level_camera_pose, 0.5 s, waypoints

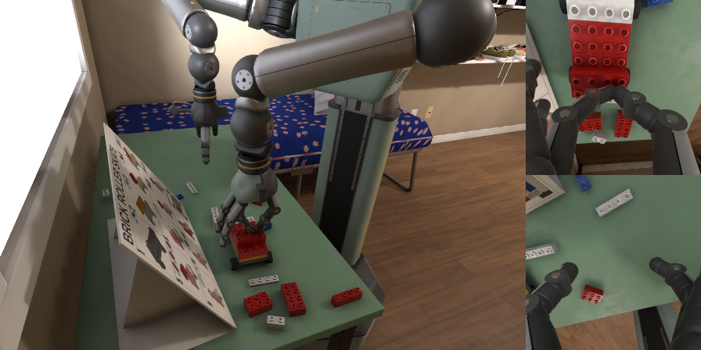R -141 395 802, -1 100 0, -12 0 99, 75, tips 0 -47 145, 23 98 134, 0 46 146, -23 102 129. L 8 433 523, 7 100 3, 95 -8 31, 0, tips 0 8 143, 23 -78 145, 0 -3 146, -23 -78 145. Base. Camera 530, 3 50 86, 100 -5 0
R465599451499600500488500599075t500500500i500500500m500500500r500500500 L502608381507600503595492531000t500500500i500500500m500500500r500500500 B500500500

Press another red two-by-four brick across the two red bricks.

Rt500499500i500504496m500501500 Lt500482492m500526484
